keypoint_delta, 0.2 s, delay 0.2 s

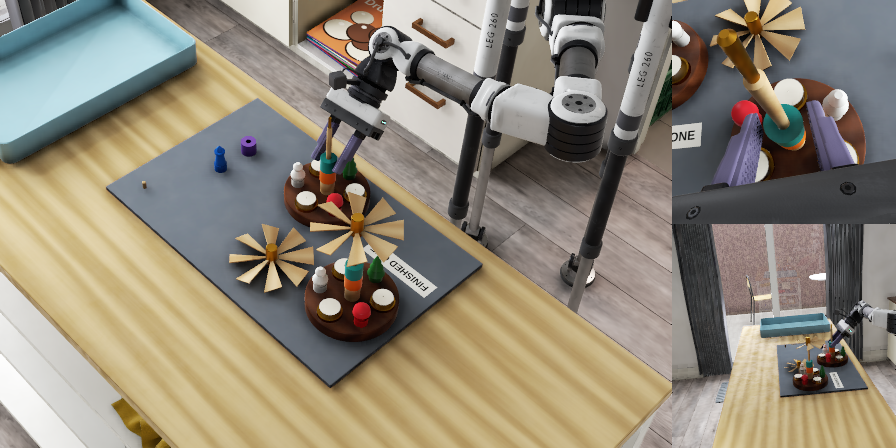R 31 1293 1334, -47 71 -53, -76 -1 65, 39. Base. Camera 1400, 2 74 67, 100 -3 0

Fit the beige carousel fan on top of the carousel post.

R499430492488500506499500505
